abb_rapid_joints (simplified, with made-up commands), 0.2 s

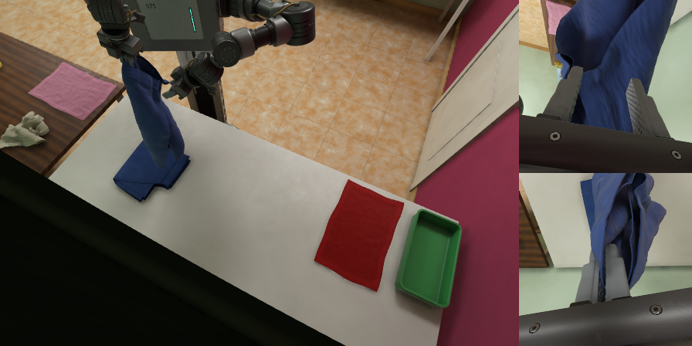R joints 158 -3 -136 101 -42 64 -152, 434 -91 612, -7 -16 -99, 37 91 -17, 4. L joints 112 34 -101 110 -32 37 83, 453 21 530, -24 -73 -64, 95 -32 0, 47. Torso joints 914. Base. Camera 1158 307 1272, -45 2 -89, 2 100 1
T_ROB_R: MoveAbsJ [158.0,-3.1,-136.4,100.8,-41.7,64.4,-151.9], v10, fine, tool0;
T_ROB_R: g_MoveTo 3.5;
T_ROB_L: MoveAbsJ [112.4,33.5,-101.5,109.9,-31.9,36.5,82.7], v10, fine, tool0;
T_ROB_L: g_MoveTo 47.0;
Set_torso [913.6];
Set_base [0.0,0.0,0.0];

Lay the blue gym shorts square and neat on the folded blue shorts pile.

T_ROB_R: MoveAbsJ [158.1,-3.0,-136.4,100.9,-41.7,64.4,-152.1], v20, fine, tool0;
T_ROB_R: g_MoveTo 2.9;
T_ROB_L: MoveAbsJ [111.2,36.1,-101.4,108.9,-31.2,39.3,80.4], v100, fine, tool0;
T_ROB_L: g_MoveTo 50.0;
